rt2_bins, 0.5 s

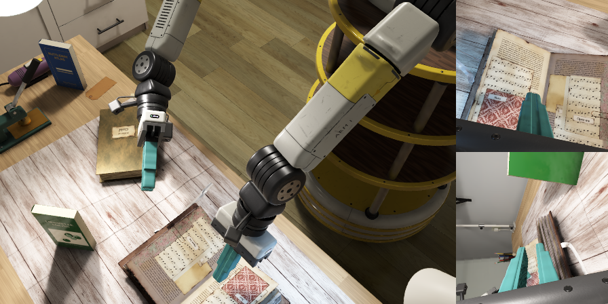R 870 -131 124, 65 69 -33, 0 -43 -90, 16. L 878 101 76, 45 -3 -89, -1 -100 2, 0. Camera 1076 338 896, -40 -43 -81, -73 68 -1

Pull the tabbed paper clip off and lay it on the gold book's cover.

0 142 161 94 141 128 128 217 137 112 98 132 125 127 254
